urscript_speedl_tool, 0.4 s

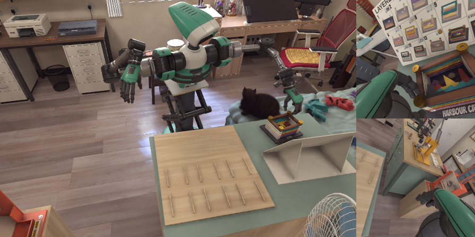R -204 616 882, 0 100 0, -27 0 -96, 96, tips 15 -12 123, 21 106 124, 4 106 125, -13 107 122, -28 104 102. L 651 822 1003, 0 100 0, -60 0 80, 30, tips 15 -24 125, 23 -69 126, 6 -69 125, -10 -40 64, -22 -40 58. Base. Camera 925, 0 66 75, 100 0 0

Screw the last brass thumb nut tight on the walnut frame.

speedl(in_tool([0.000, 0.000, 0.000, 0.00, 0.00, 0.00]), a=5) # right
rq_move(0) # right
set_thumb([0.000, 0.000, 0.000]) # right
set_index([0.000, 0.000, 0.000]) # right
set_middle([0.000, 0.000, 0.000]) # right
set_ring([0.000, 0.000, 0.000]) # right
set_little([0.000, 0.000, 0.000]) # right
speedl(in_tool([0.001, -0.002, -0.001, 0.01, 0.01, -2.01]), a=5) # left
rq_move(176) # left
set_thumb([0.000, 0.000, 0.000]) # left
set_index([0.000, 0.000, 0.000]) # left
set_middle([0.000, 0.000, 0.000]) # left
set_ring([0.000, 0.000, 0.000]) # left
set_little([0.000, 0.000, 0.000]) # left
set_base([0.000, 0.000, 0.000])
